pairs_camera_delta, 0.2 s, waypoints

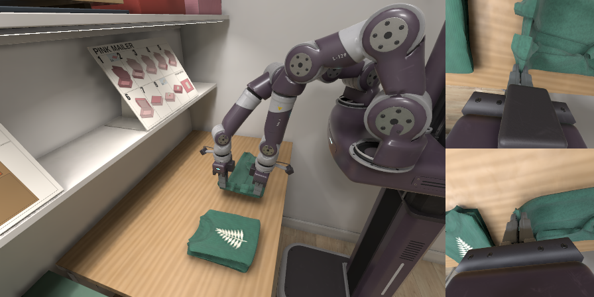R 4 144 881, 4 86 51, 36 -49 80, 8. L 137 165 836, -8 79 60, 35 -54 76, 7. Base. Camera 1410, -4 -86 -52

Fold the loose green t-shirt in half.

R: position x=+4 y=-22 z=+1 rotation rx=+0.1 ry=+0.1 rz=-0.2 grip=-1 | L: position x=+4 y=-22 z=+2 rotation rx=+1.5 ry=-0.4 rz=+0.6 grip=+1 | base forward=+0 left=+0 turn_left=+0.0
